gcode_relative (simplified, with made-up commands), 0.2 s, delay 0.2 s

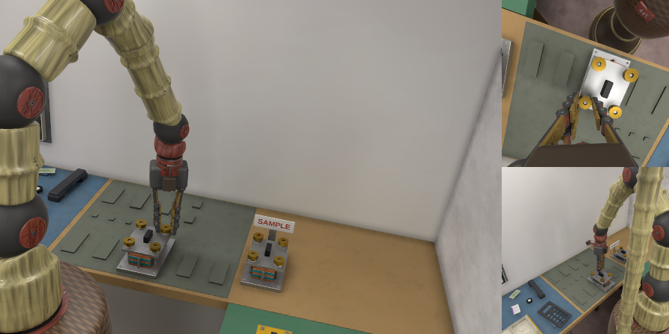R 488 19 82, 0 -1 -100, -67 74 0, 25. Base. Camera -430 -691 883, 78 41 -47, 52 -85 12

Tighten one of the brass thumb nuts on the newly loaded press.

G91 G1 X0.0 Y-0.4 Z0.0 A0.0 B0.0 C0.0 S40.4
